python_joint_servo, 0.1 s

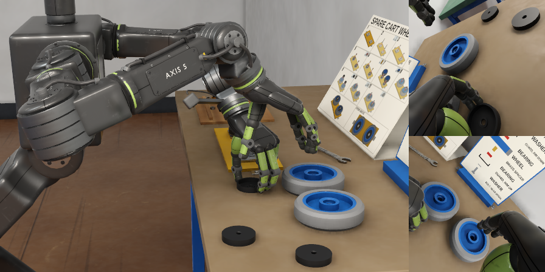R joints 109 88 -90 117 89 -71 15, 418 -376 128, 0 -1 -100, 97 25 0, 96, tips 15 -12 123, 21 106 124, 4 106 125, -13 107 122, -28 104 102. L joints 88 -6 -93 88 61 -60 50, 402 -225 7, 0 0 -100, -61 80 0, 53, tips 15 -9 124, 24 -77 126, 6 -77 125, -10 -41 65, -21 -39 59. Torso joints 330. Base. Camera 200 -1458 508, 8 95 -31, 100 -9 -2
right.servo_j([1.909, 1.542, -1.579, 2.043, 1.557, -1.241, 0.268])
right.gripper.move(0.096)
right.move_thumb(0.015, -0.012, 0.123)
right.move_index(0.021, 0.106, 0.124)
right.move_middle(0.004, 0.106, 0.125)
right.move_ring(-0.013, 0.107, 0.122)
right.move_little(-0.028, 0.104, 0.102)
left.servo_j([1.540, -0.113, -1.628, 1.534, 1.063, -1.051, 0.872])
left.gripper.move(0.053)
left.move_thumb(0.015, -0.009, 0.124)
left.move_index(0.024, -0.077, 0.126)
left.move_middle(0.006, -0.077, 0.125)
left.move_ring(-0.010, -0.041, 0.065)
left.move_little(-0.021, -0.039, 0.059)
torso.move(0.330)
base.move(0.000, 0.000, 0.000)

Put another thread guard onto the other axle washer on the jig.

left.servo_j([1.542, -0.112, -1.626, 1.536, 1.064, -1.052, 0.872])
left.gripper.move(0.037)
left.move_thumb(0.016, -0.022, 0.124)
left.move_index(0.023, -0.071, 0.125)
left.move_middle(0.006, -0.072, 0.124)
left.move_ring(-0.010, -0.041, 0.062)
left.move_little(-0.021, -0.039, 0.056)
